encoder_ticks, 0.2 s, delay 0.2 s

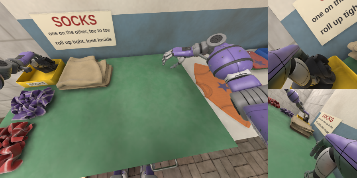R joints 80 38 -32 60 104 -80 -74, 601 -211 912, 9 36 -93, 23 90 37, 41, tips 15 19 124, 21 75 125, 4 75 125, -13 76 122. L joints 84 67 -69 52 133 -10 -50, 640 592 894, 49 8 -87, -86 -13 -50, 14, tips 18 -32 125, 20 -62 126, 4 -61 125, -13 -56 122. Torso joints 407. Base. Head 0 55. Camera 166 0 1277, 57 0 -82, 0 -100 0
2953,2478,1686,2727,3234,1136,1210,41,15,19,124,21,75,125,4,75,125,-13,76,122,3001,2811,1263,2640,3564,1932,1485,14,18,-32,125,20,-62,126,4,-61,125,-13,-56,122,407,0,0,2048,2047,2674

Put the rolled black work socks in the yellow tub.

2953,2478,1686,2726,3233,1136,1210,41,15,19,124,21,75,125,4,75,125,-13,76,122,2981,2825,1248,2662,3560,1937,1503,0,16,-46,121,20,-53,123,4,-58,124,-13,-54,122,407,0,0,2048,2047,2675
